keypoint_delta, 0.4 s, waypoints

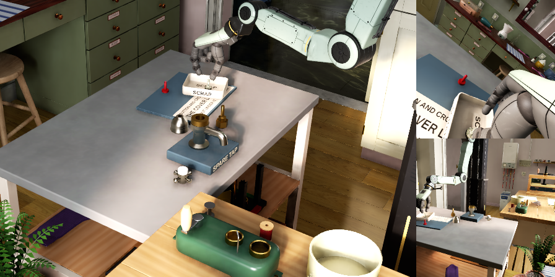R 36 961 1951, -5 100 3, -88 -6 48, 16, tips 20 30 148, 21 78 149, 9 53 81, -13 51 72. Base. Camera 1029, 2 52 85, 100 -5 0

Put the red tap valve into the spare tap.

R443489491508500485499499521t500490500i499510501m499500508r500498508 B500500500
